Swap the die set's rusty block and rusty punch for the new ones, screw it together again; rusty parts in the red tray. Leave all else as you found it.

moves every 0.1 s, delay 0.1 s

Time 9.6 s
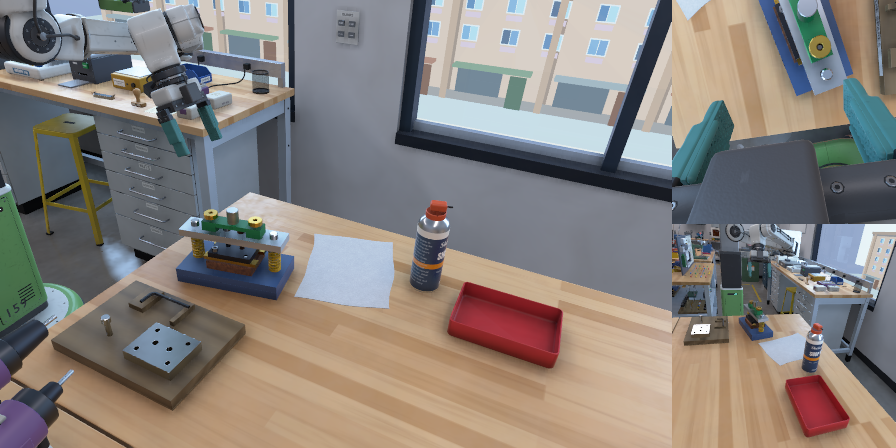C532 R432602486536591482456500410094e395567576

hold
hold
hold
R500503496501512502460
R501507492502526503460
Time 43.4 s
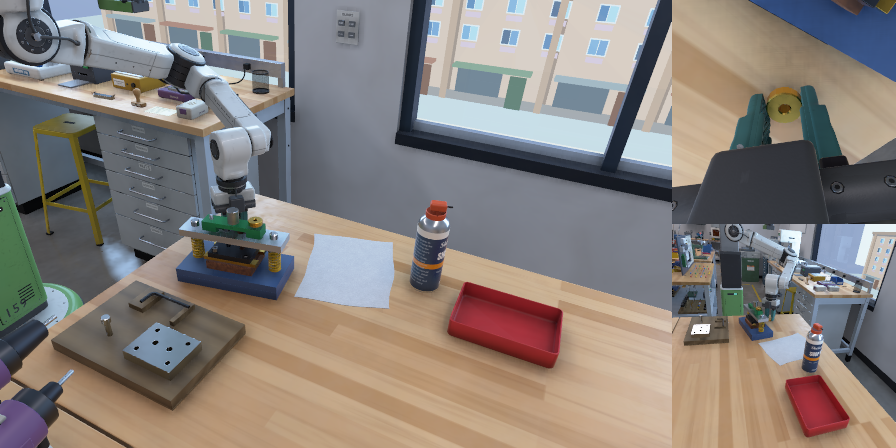C532 R444665499500600500408500461028e403580565

R500498500501533500500
R500497500501542500500
R500497501501546500500e511481497
R500497500502546500500
R500498500501539500500
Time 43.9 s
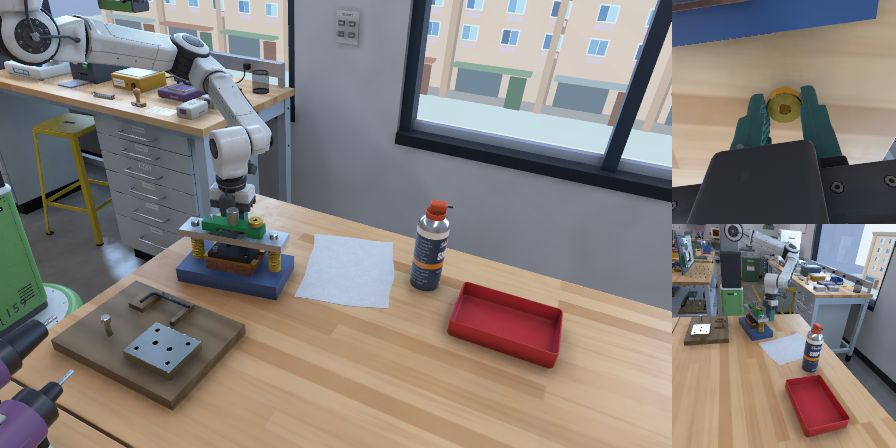C532 R444664499501600502403500526028e407574564

R500498500501528499500
R500499500500515499500
R500499500500506500500
hold
hold
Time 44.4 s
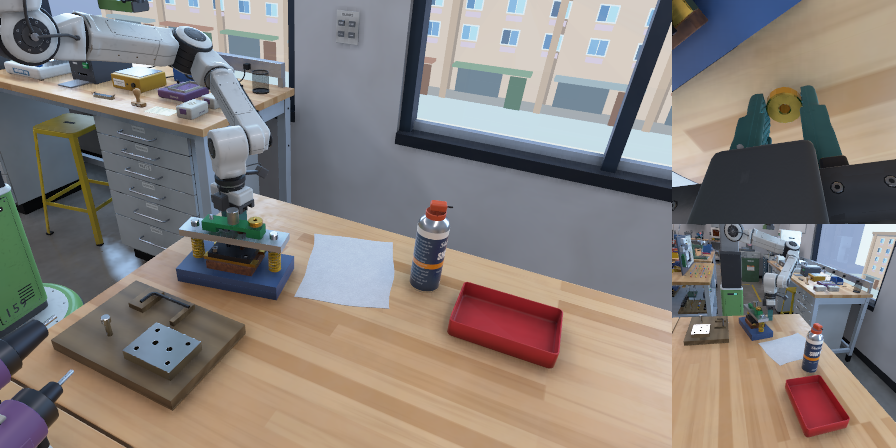C532 R444664499502600503418500558028e409570564

hold
R500507500
R500514500500500500514
R500512500
hold
hold
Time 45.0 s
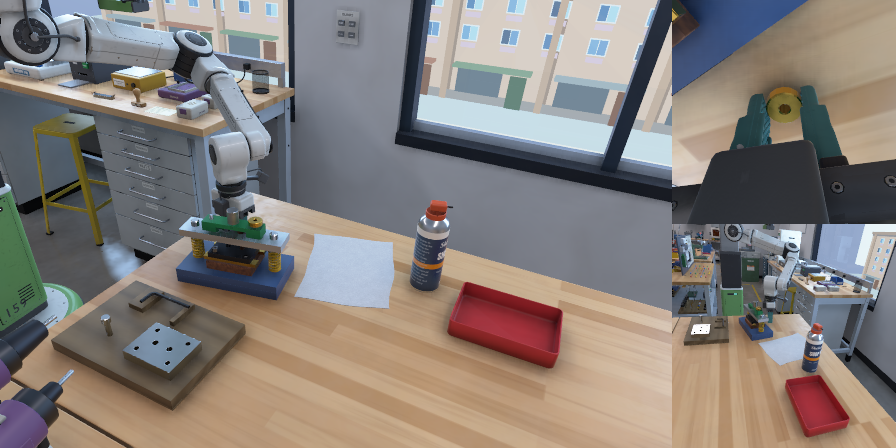C532 R444667499502600503419500558028e409572563

hold
hold
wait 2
Re498503501
Re491515503
Re485525504
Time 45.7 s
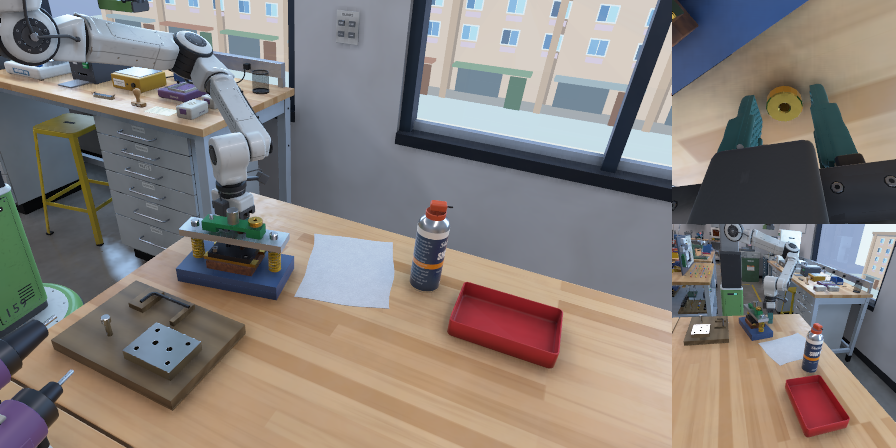C532 R444668499502600503419500558042e409573563

Re483528503
Re483528501
Re488521500
hold
hold
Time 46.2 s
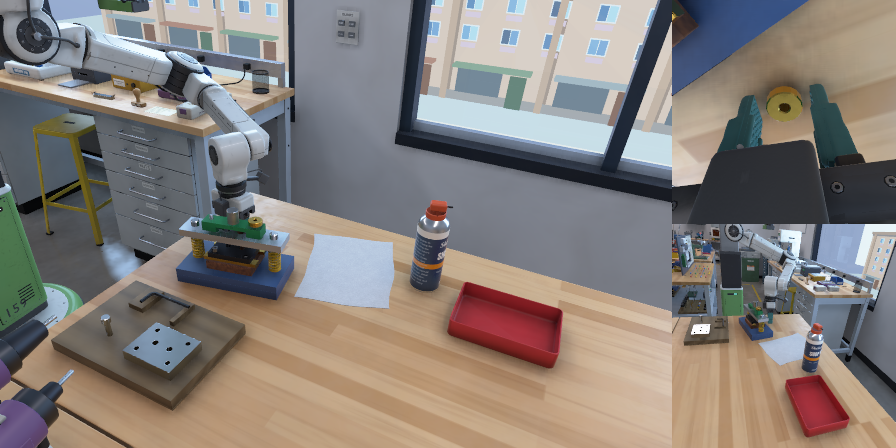C532 R444668499502600503419500558042e401585564

hold
hold
R500488499
R501475497500502500500
R504463492500506500500
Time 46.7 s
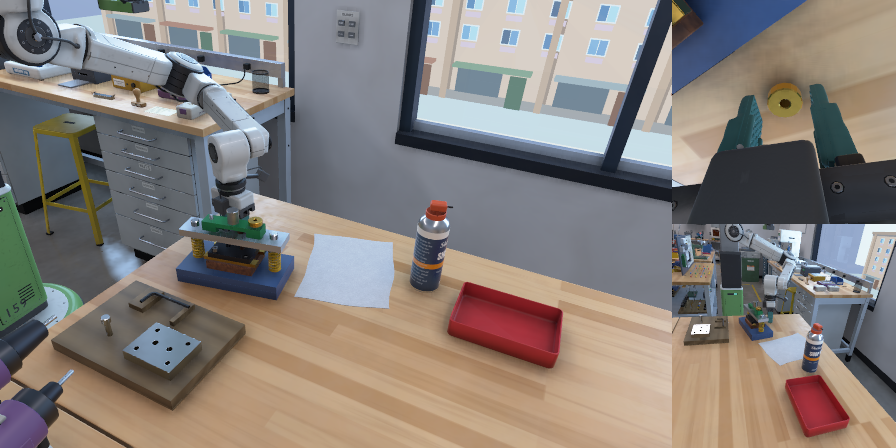C532 R444664499502600503419500558042e401585565

R508456486500510500500
R512449478500515500500
R514445473499519500500
R516444468499522501500
R518448465500524501500e532467475
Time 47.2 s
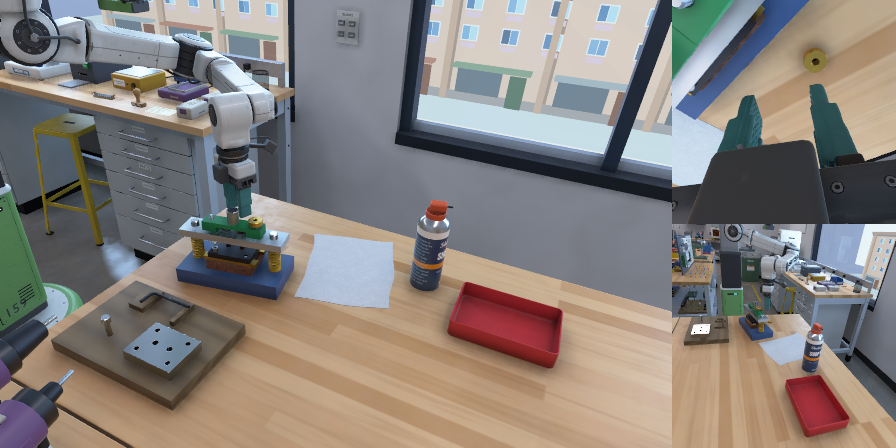C532 R450639488502600502436500576042e410573562

R522461459500529501500e534473466
R524477454499532501500e532485460
R523494457499530501500e527495460
R519505465500525501500
R511506480500514500500
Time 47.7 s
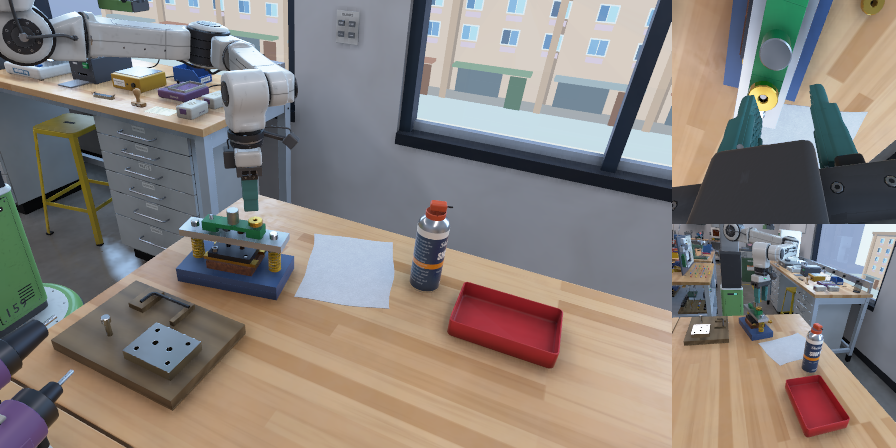C532 R459625469501600500477500597042e426562544

hold
hold
R500500501500500500500
R500500500
hold
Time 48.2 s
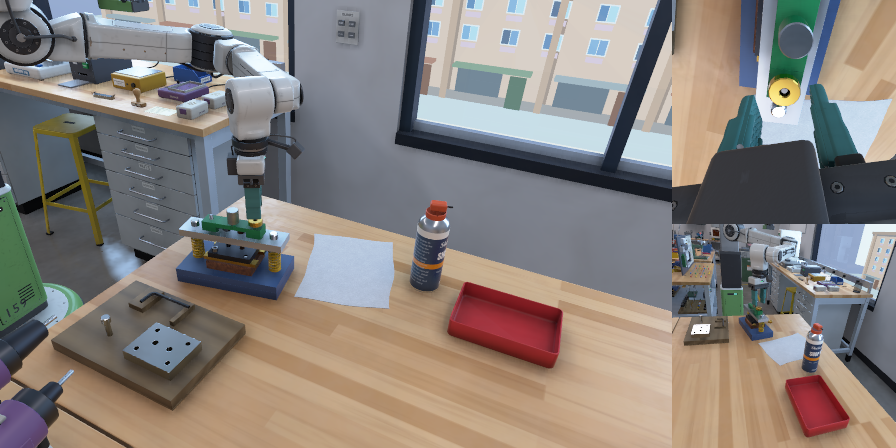C532 R462627463500600501490499599042e429562538

R500502500499507500500
R500506500499518500500
R500511500500531500500
R500515500500543500500e500501500
R500515500500543500500
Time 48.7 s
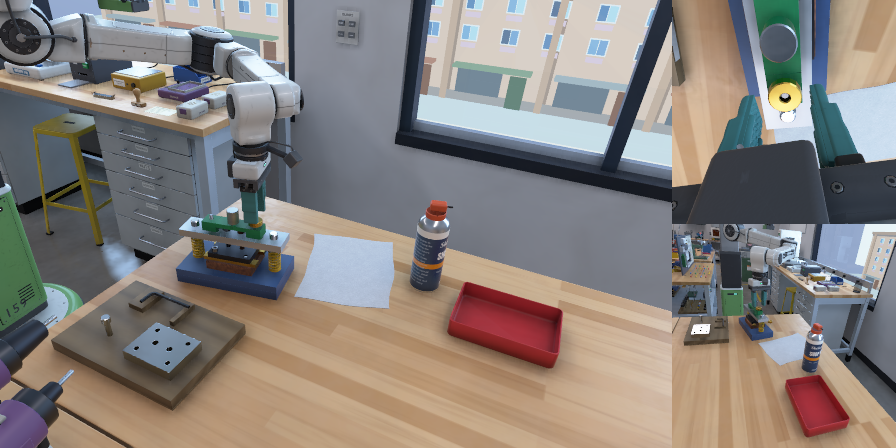C532 R462630463500600500522500598042e429564538

R500510500500534500500
R499506500500521500478
R500502500499509500500
hold
R500500500500500500500
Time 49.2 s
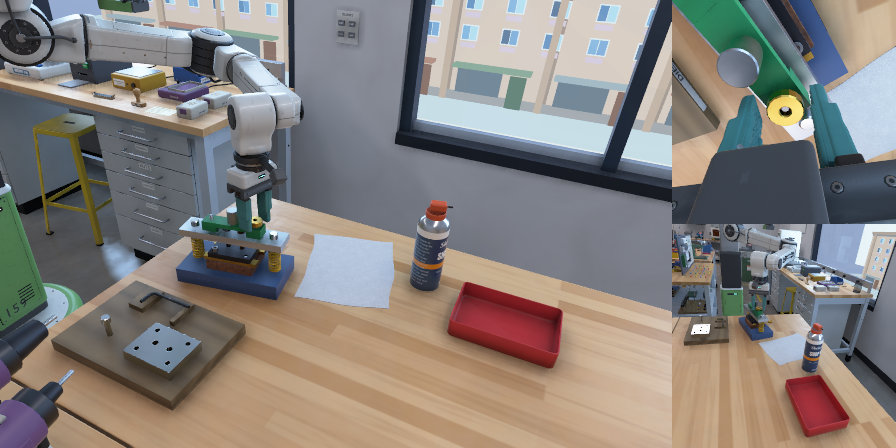C532 R462635463500600500561500579041e429565538

hold
hold
hold
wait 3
R500500500500475500504
R500500500500450500500e499505500
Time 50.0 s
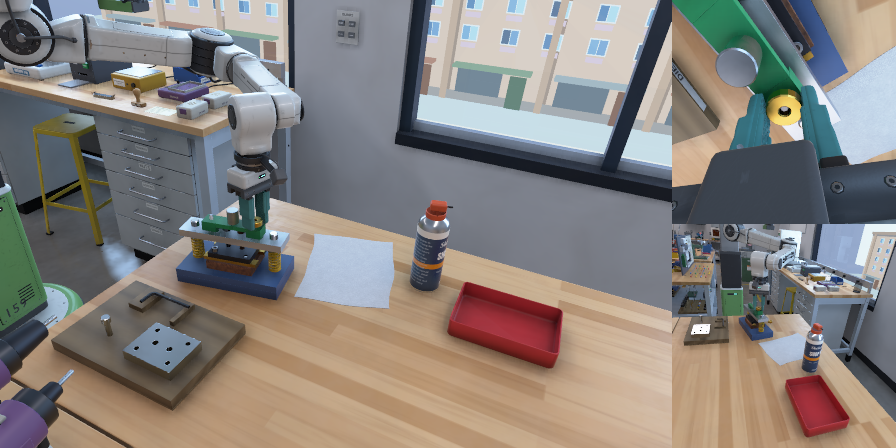C532 R462635463500600500561500579029e429565538

R499500500500439500500
R499500500501438500500e499506500
R499500500500438501500
R499500500500438501500e499507499
R499500500500438501500
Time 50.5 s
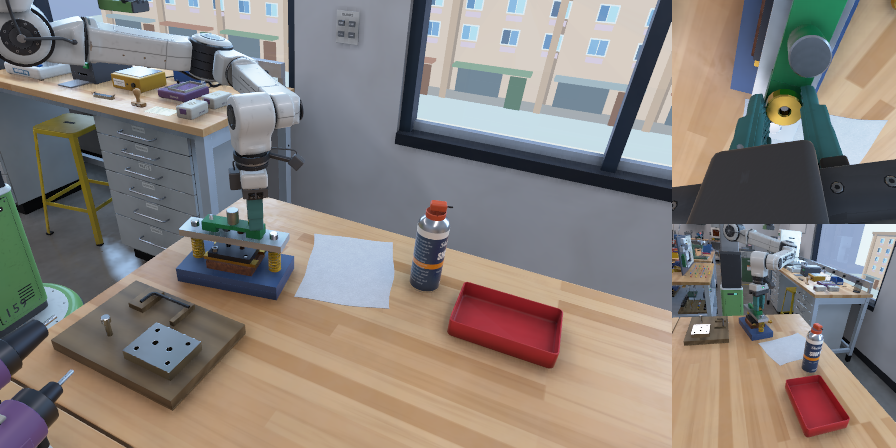C532 R462635463501600500465501594029e428568538

R499500500501437501500
R500500500500437501500e499508498
R500500500500438501500
R500500500500438501500
R500500500500438501500e498511498
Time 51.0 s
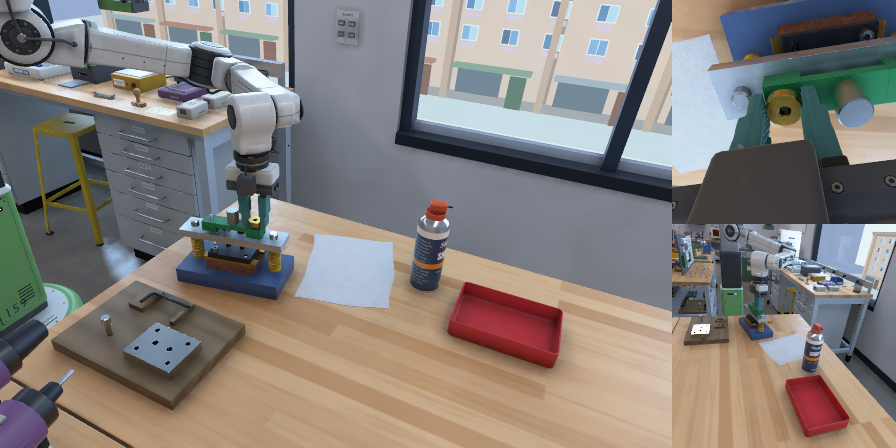C532 R462634464500600499400500510029e427573538

R500500500500438501500
R500500500500438501500
R500500500500437501500e497512497
R500500499500437501500
R500500500500438500500
